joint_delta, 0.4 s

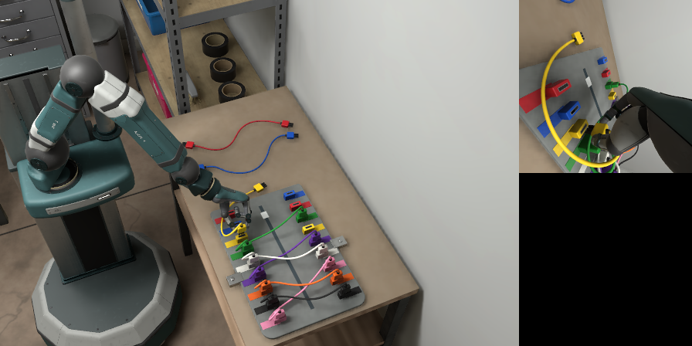R joints -55 24 123 -15 -48, 385 436 75, 54 0 -84, -2 100 -2, 10, tips 16 30 124, 17 65 125, 6 45 62. Torso joints 563. Base. Camera 1292 123 1434, -60 24 -76, 38 92 0

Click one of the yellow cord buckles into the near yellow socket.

R499501501496501490t501514496i501485495m500500500 B500500500
